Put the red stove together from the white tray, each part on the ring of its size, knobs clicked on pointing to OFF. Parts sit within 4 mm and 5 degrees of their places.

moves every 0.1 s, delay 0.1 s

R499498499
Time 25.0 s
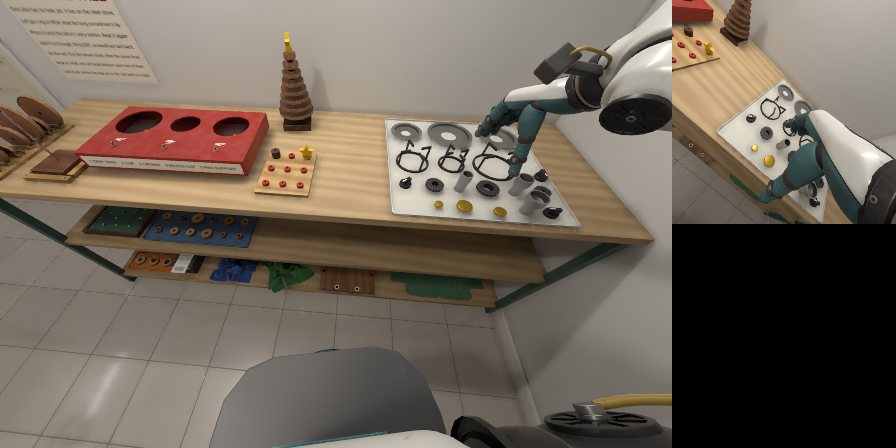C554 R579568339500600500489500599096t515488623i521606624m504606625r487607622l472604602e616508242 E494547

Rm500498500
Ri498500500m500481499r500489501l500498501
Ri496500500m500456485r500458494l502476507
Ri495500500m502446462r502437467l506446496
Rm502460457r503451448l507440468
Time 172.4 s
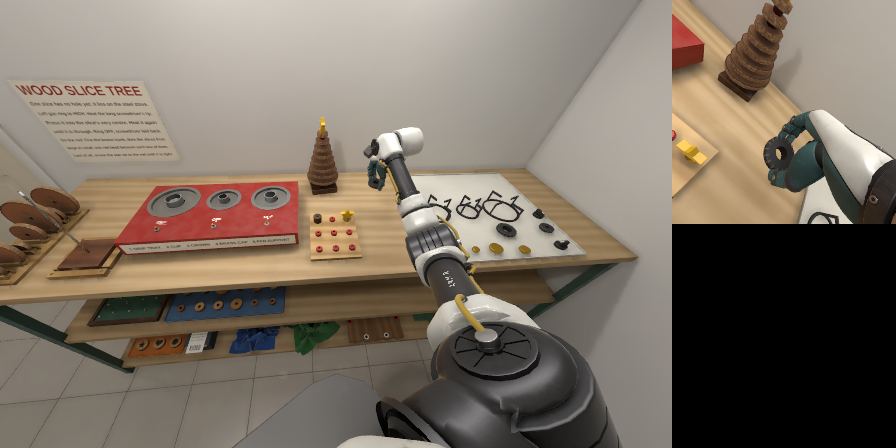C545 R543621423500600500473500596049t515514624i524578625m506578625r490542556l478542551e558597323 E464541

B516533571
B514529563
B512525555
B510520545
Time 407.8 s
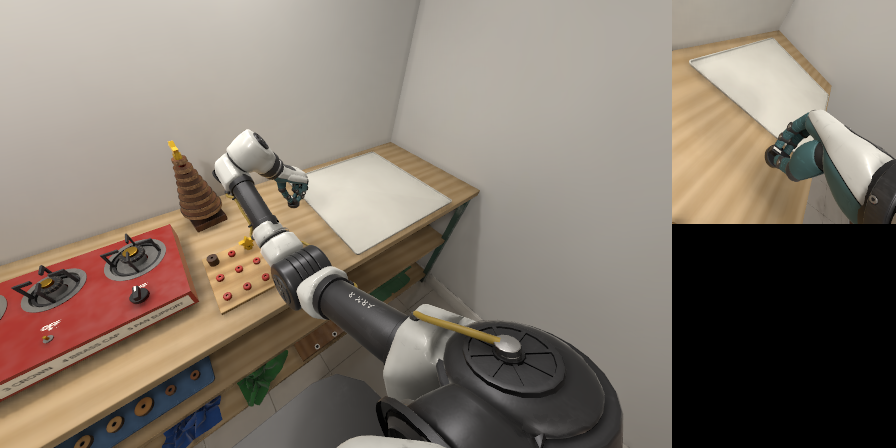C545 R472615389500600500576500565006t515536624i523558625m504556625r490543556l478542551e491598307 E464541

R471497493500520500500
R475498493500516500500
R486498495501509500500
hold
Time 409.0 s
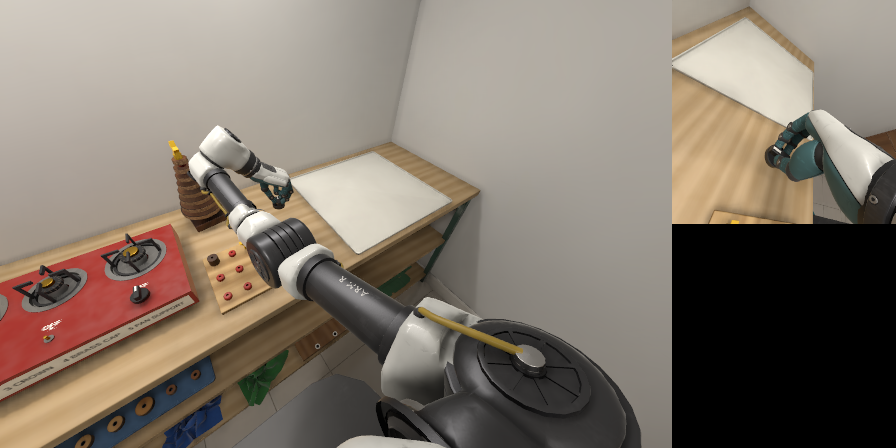C545 R462615386499600500589500545006t515536624i523558625m504556625r490543556l478541551e483582309 E464541

B496527506
B495535508
B494542509
B493548510
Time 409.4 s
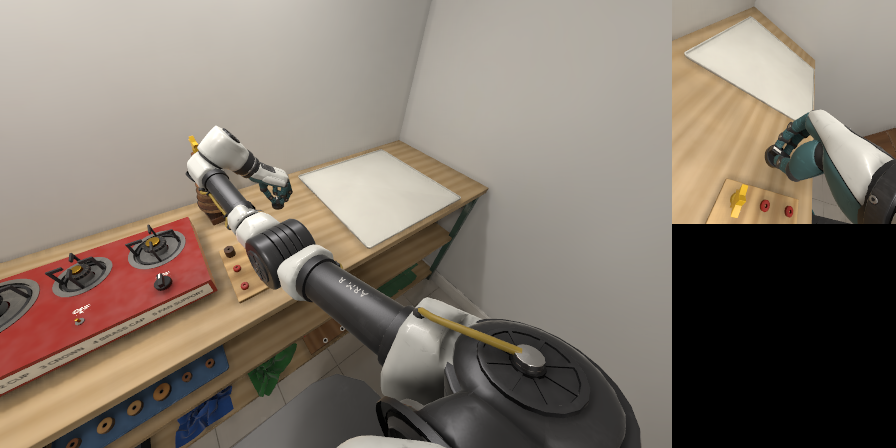C545 R462615386500600500589500545006t515536624i523558625m504556625r490543556l478541551e484582310 E464541

B493554511
B492558512
B491562514
B491564514
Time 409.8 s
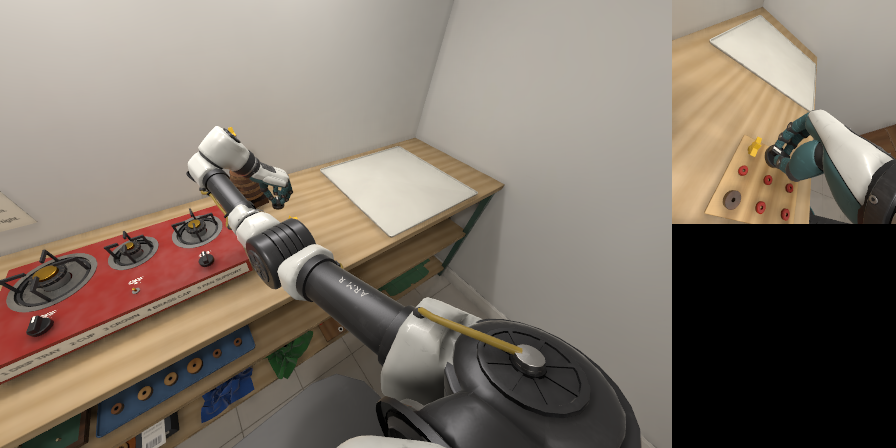C545 R462615386500600500589500545006t515536624i523558625m504556625r490543556l478541551e486582311 E464541

B491566515
B490569515
Rt502526489i497485494 B490569515
B490567514
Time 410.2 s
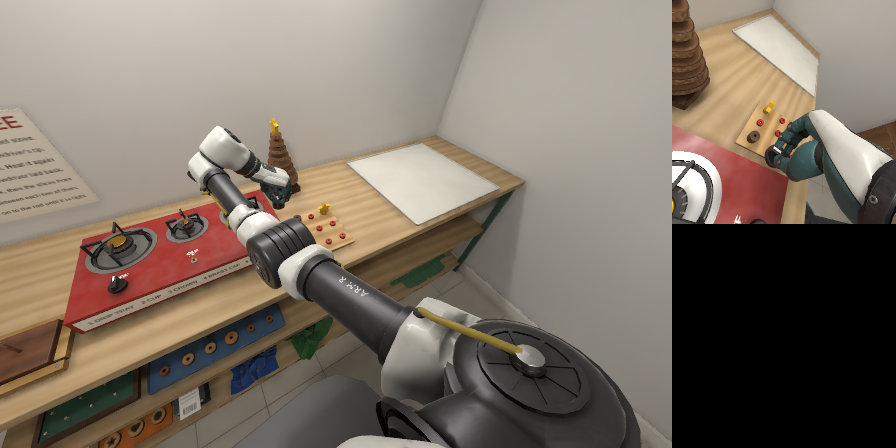C545 R462615386500600500589500545006t514536624i523558625m504556625r490543556l478541551e486582311 E464541

B491564514
B491561513
B492558513
B492554512
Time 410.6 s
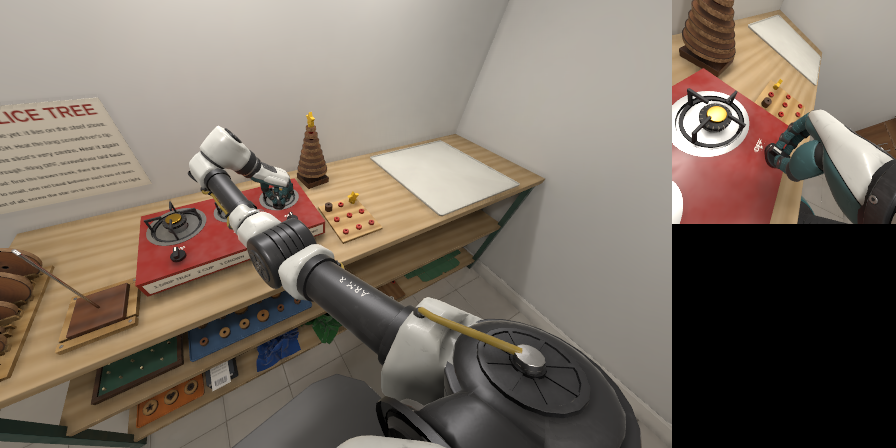C545 R463615387500600500589500545006t514536624i522558625m504556625r490543556l478541551e486582311 E464541

B493548510
B494542509
B496535508
B497528506
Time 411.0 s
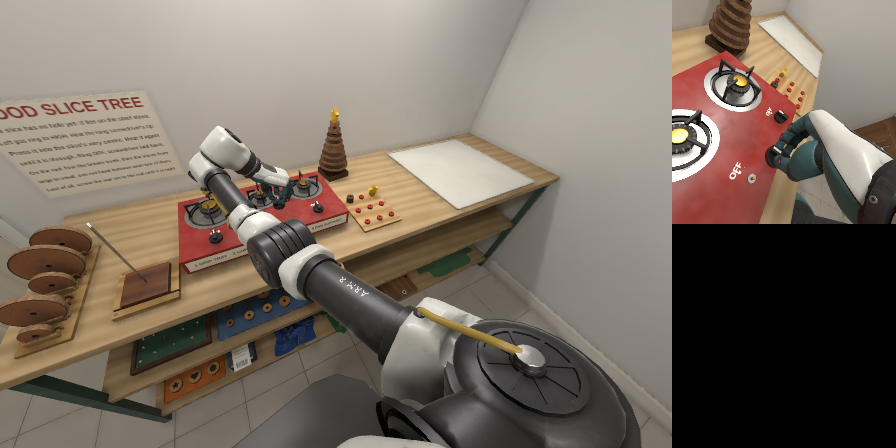C545 R463615387500600500589500545006t514536624i522558625m504556625r490543556l478541551e484582310 E464541

B497520504
B498512502
hold
hold
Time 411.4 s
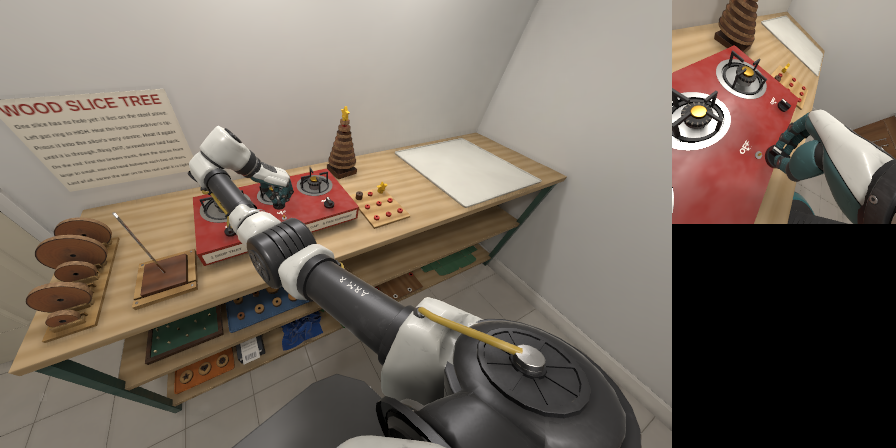C544 R463615387500600500589500545006t514536624i522558625m504556625r490543556l478541551e484582310 E464541

hold
hold
hold
hold
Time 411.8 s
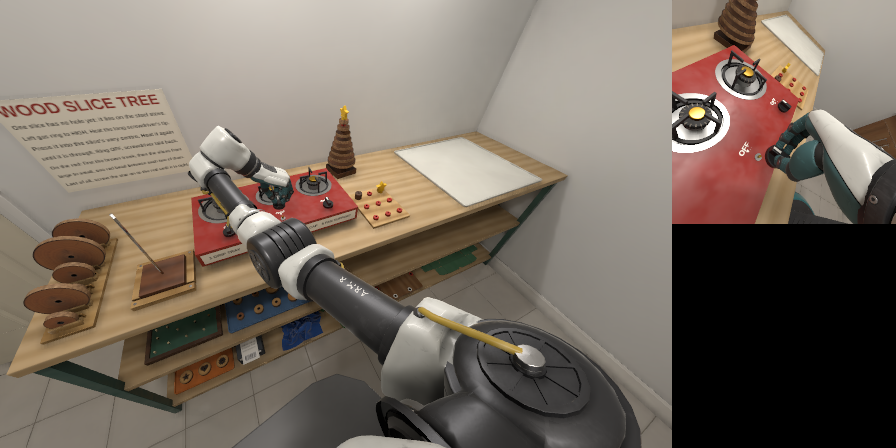C545 R462615387500600500589500545006t514536624i522558625m504556625r490543556l478541551e483582309 E464541

hold
hold
hold
R502510502500496500500
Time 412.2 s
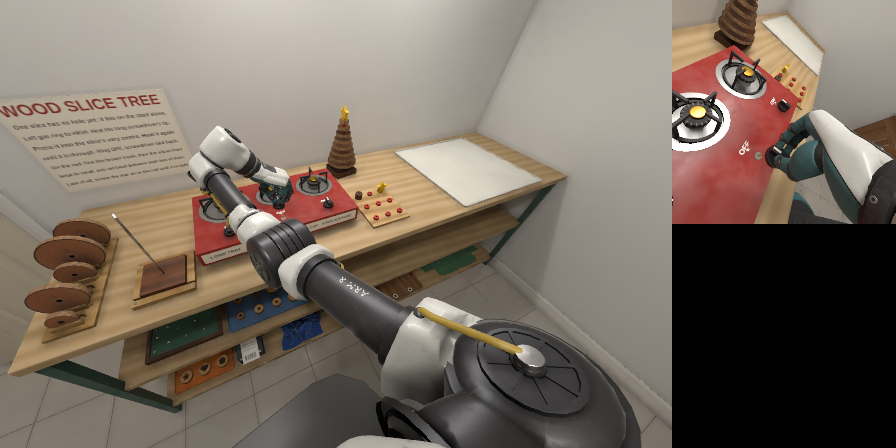C545 R462615387500600500589500545006t514536624i522558625m504556625r490543556l478541551e483582309 E464541

R503522506500493500500t501526489i499486494
R503530507500493500500
R502525506501495500500
R501515502
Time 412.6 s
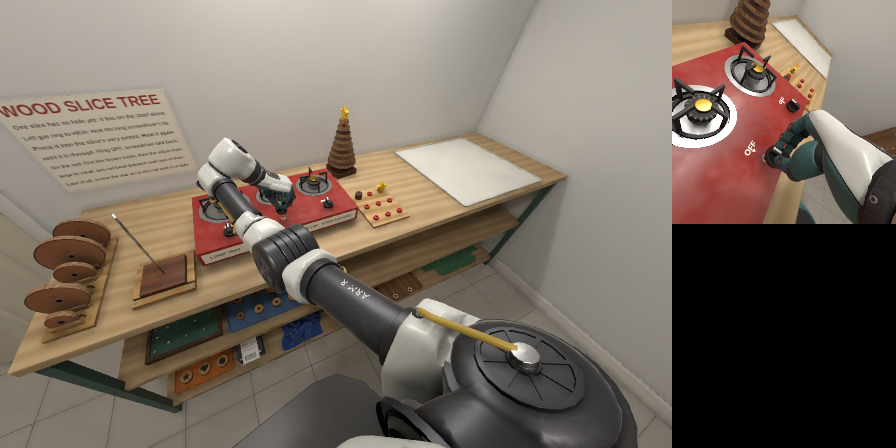C545 R463622389500600500586500551006t513536624i522557625m504556625r490543556l478541551e485585309 E464541

hold
hold
R500498498
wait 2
R500503498
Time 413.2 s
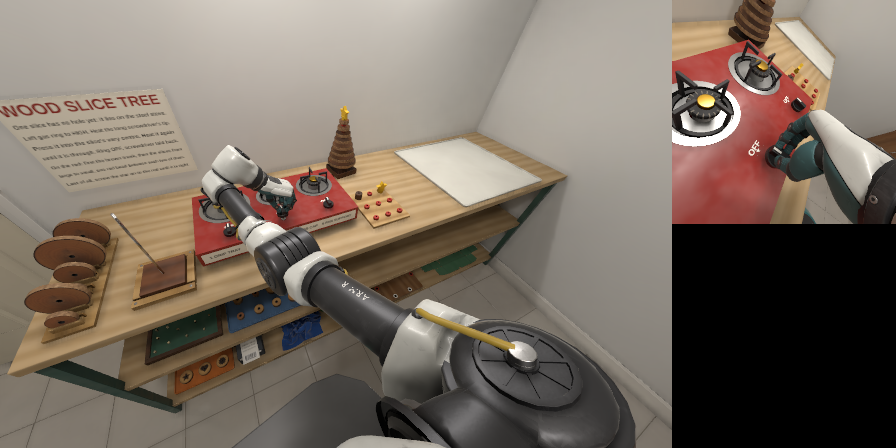C545 R463626390500600501585500552006t513536624i522557625m504556625r490543556l478541551e485587309 E464541

R501507498500501500500
R501509498
R500507499
R500504498500501500500
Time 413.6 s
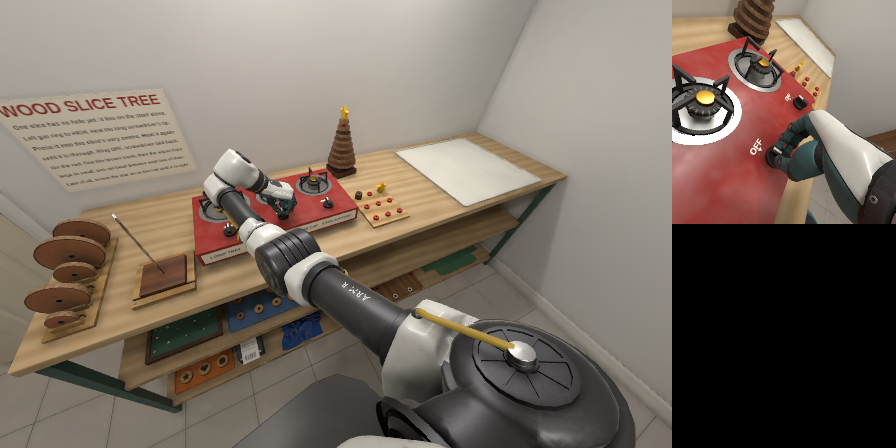C545 R463629390500600500586500552006t513536624i522557625m504556625r490543556l478541551e486588308 E464541

hold
hold
hold
R500500499
R500502499
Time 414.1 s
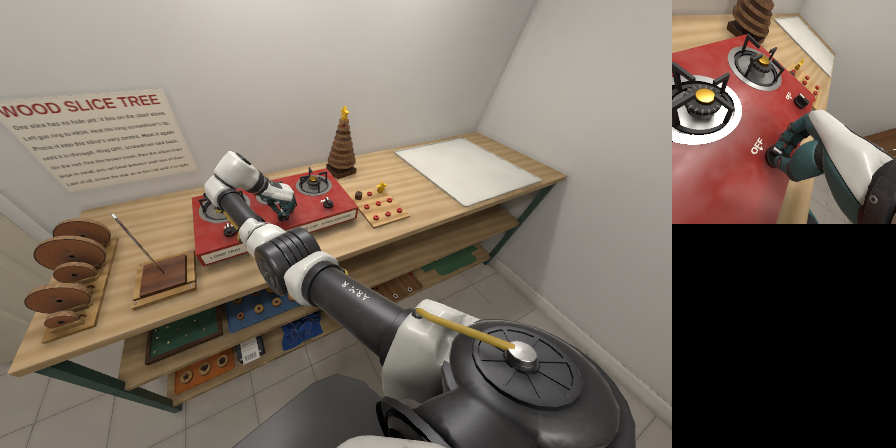C545 R463630390500600500586500551006t513535624i522557625m504556625r490543556l478541551e486587309 E464541

R500505498
R500507498
R500509498
R500511498
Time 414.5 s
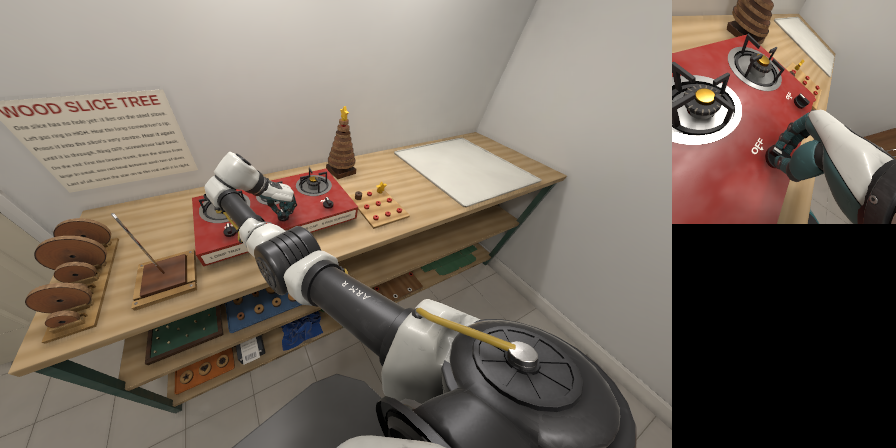C545 R463631390500600501586500551006t513535624i522557624m504556625r490543556l478541551e485587309 E464541

R500513498
R501515498t505527489i499489496m501487494
R501517498
R501520498
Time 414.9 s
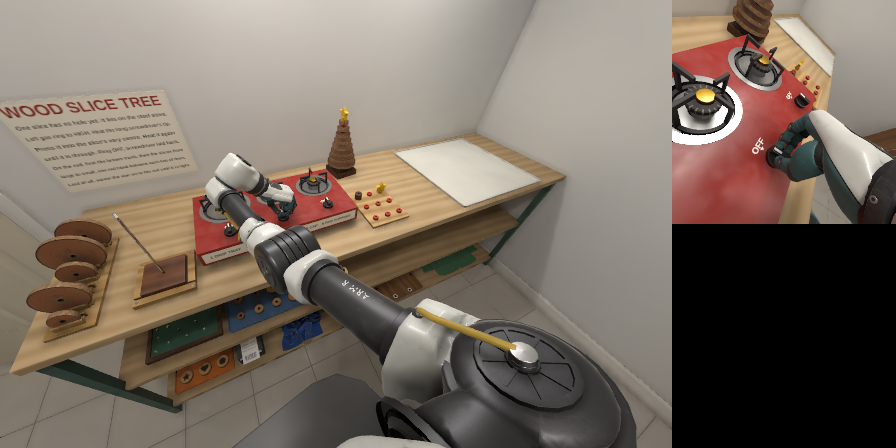C544 R463631391499600502586500551006t513535624i522557624m504556625r490543556l478541551e485586310 E464541

R500522499
R500525499
R501527499
R499502503500500500500
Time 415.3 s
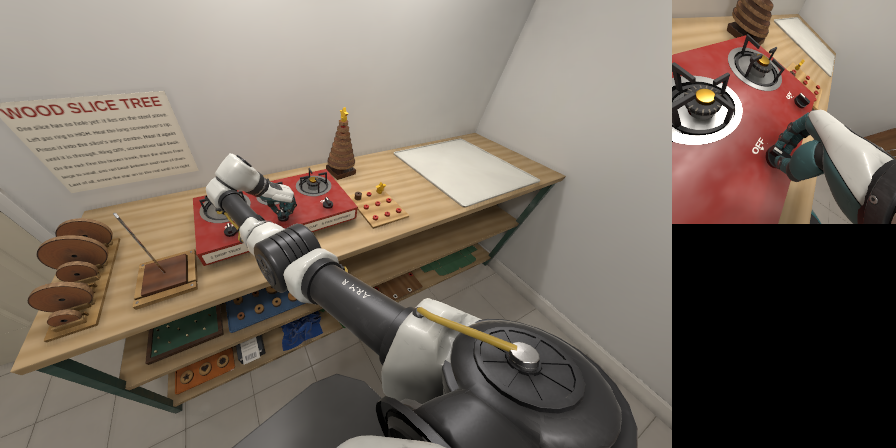C544 R462631392499600502586500551006t513536624i523557625m504556625r490543556l478541551e485586312 E464541

hold
hold
hold
hold
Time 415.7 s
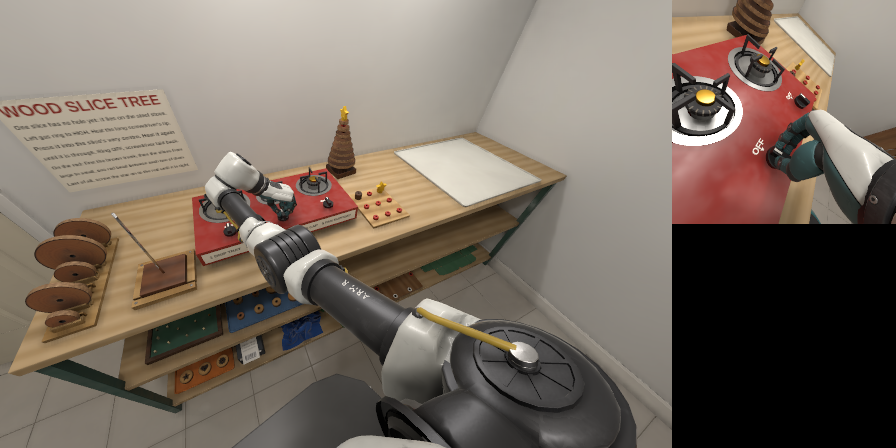C544 R463631391499600502586500551006t512535624i522556625m504556625r490543556l478541551e485586310 E464541

hold
R499498502
R499494502
R499493502
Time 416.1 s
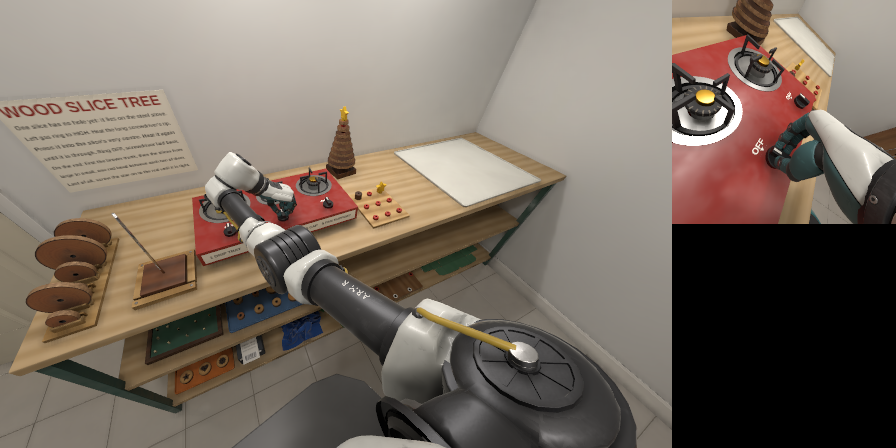C544 R463631391499600502586500551006t513535624i522557625m504556625r490543556l478541551e485586310 E464541

hold
hold
R500498498500500500500
hold
hold
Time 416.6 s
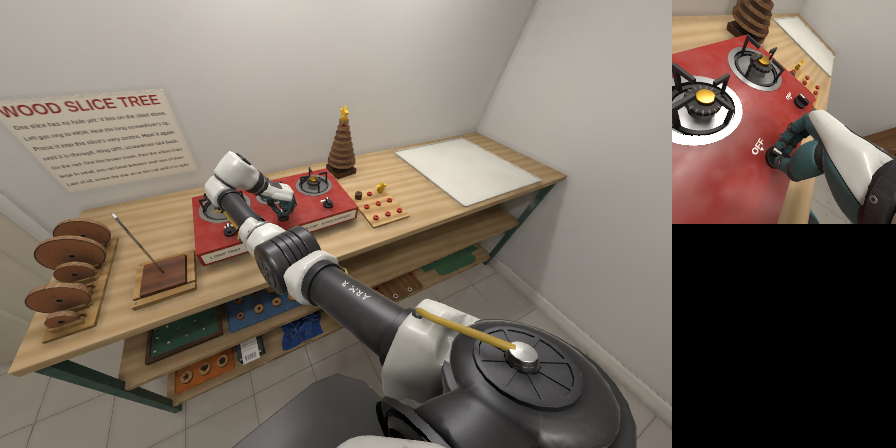C545 R463630390500600501586500551007t513535624i522557625m504556625r490543556l478541551e485587309 E464541

hold
R500498498
hold
hold
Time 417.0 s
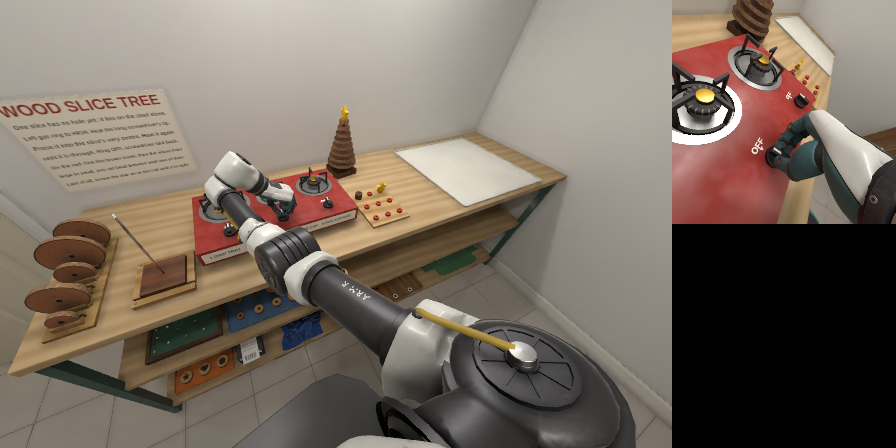C545 R463630390500600500586500551006t514535624i523557625m505556625r490543556l478541551e485587309 E464541

hold
Rt503526489
Rt501513496i499495498m501494497
Rt500499500i500501500m500501500
Rt500498500i500502500m499502500
Rt500496500i500504500m499504500
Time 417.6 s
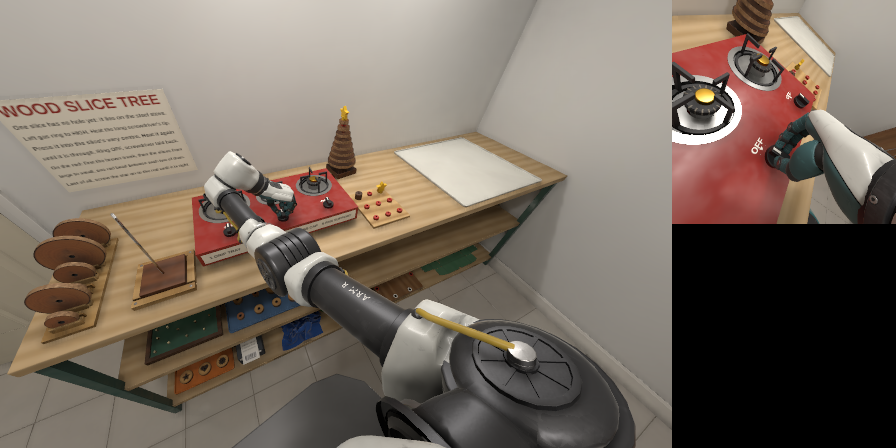C545 R463630390500600501586500551009t514534624i523558625m505558626r490543556l478541551e486588308 E464541

Rt501492500i500509500m500510500r500498502l500499502
Ri501508500m501509500r500499504l500499503
Rt501496500i501505500m502506500r500498507l501498506
Rl500500504
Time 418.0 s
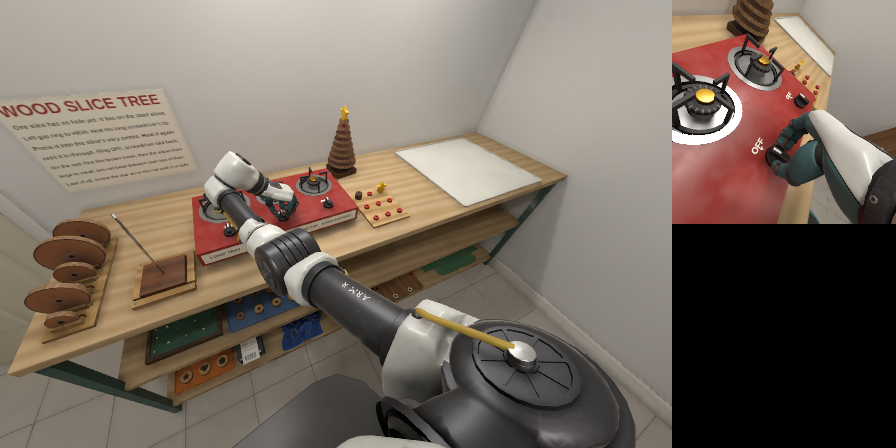C545 R463630390499600501586500551026t514526624i523567625m505567625r490542559l478540553e486588308 E464541

R500491500501500500500m501500500r500500504l500500502
R499480502r500500502l500500502
R499465502r500500502
R499455500
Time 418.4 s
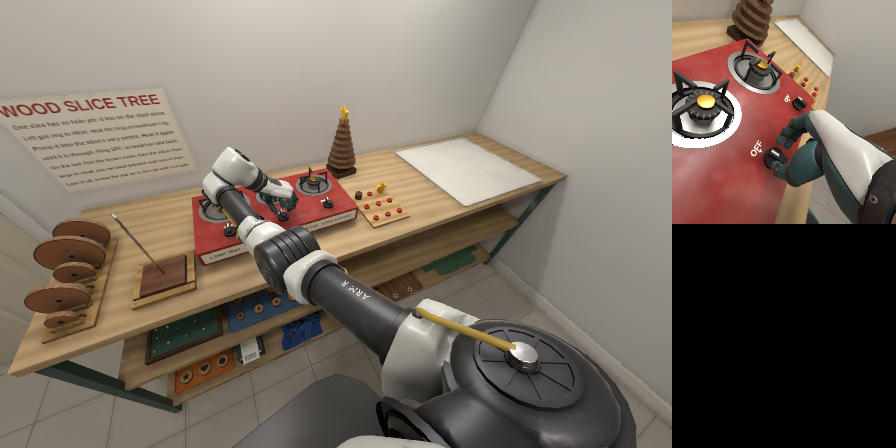C545 R463626390499600501586500551027t515526624i524567625m506567625r490541564l478540557e485586309 E464541

R500451499r500500502l501500501
R500454498r500499501l501500501
R500466498r500499501
R500482498l500499501
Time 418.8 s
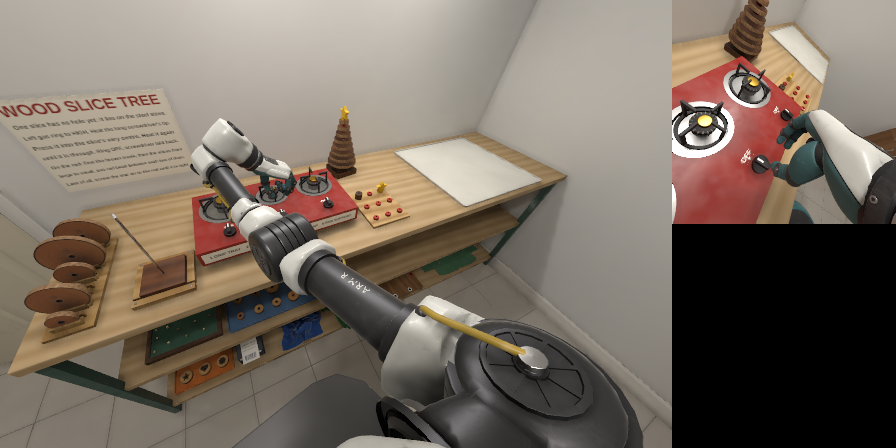C545 R463610391499600502586500551027t515526624i524567625m506567625r490540566l479540559e484580310 E464541

hold
hold
hold
hold
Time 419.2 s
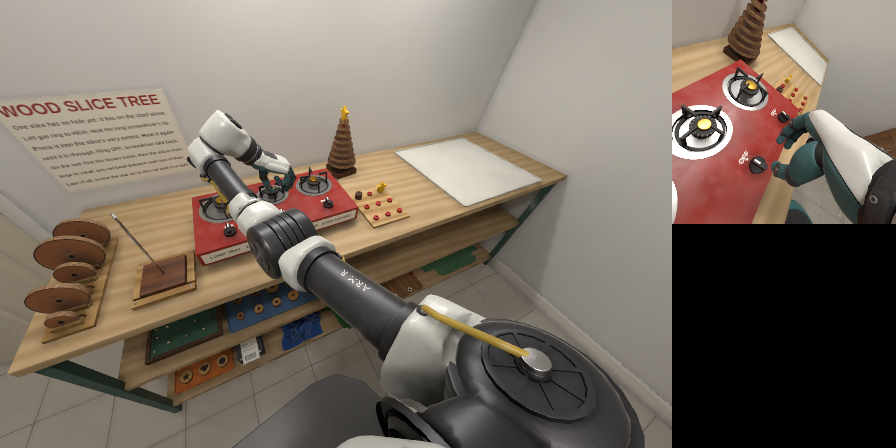C545 R463607391499600501586500551027t515526624i524567625m506567625r490540566l479539559e484578311 E464541

hold
hold
hold
hold
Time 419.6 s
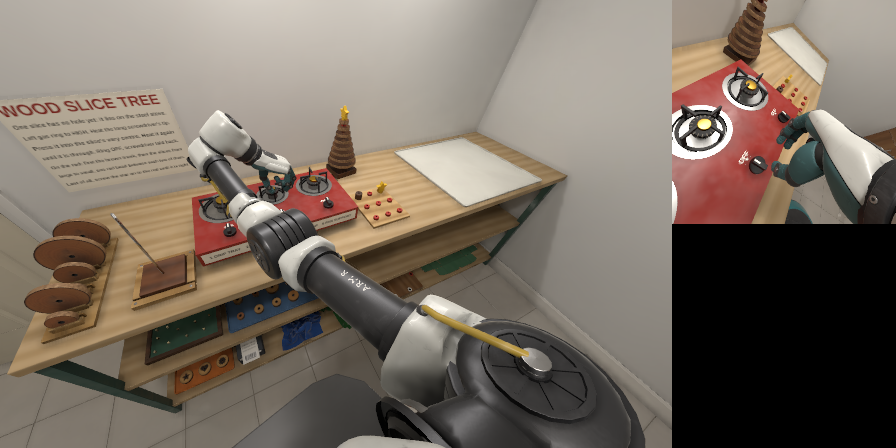C545 R463607391499600501586500551027t515526624i524567625m506567625r490540566l479539560e484578311 E464541

hold
hold
hold
hold
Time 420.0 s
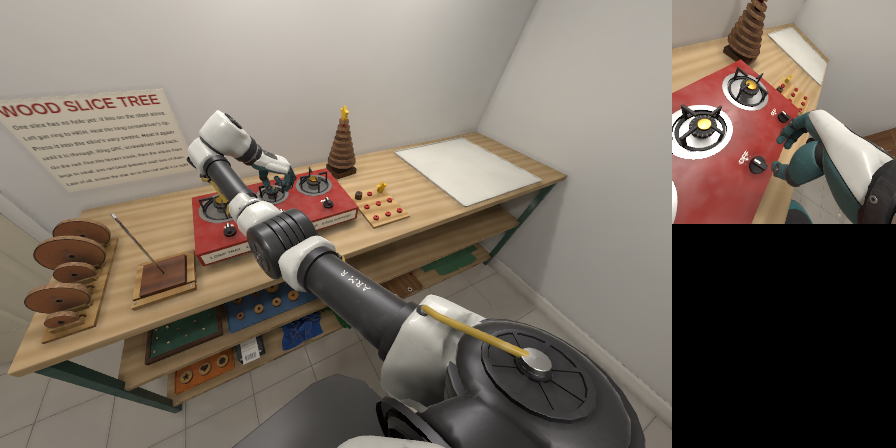C545 R463607391499600501586500551027t515526624i524567625m506567625r490540566l479539560e484578311 E464541

done
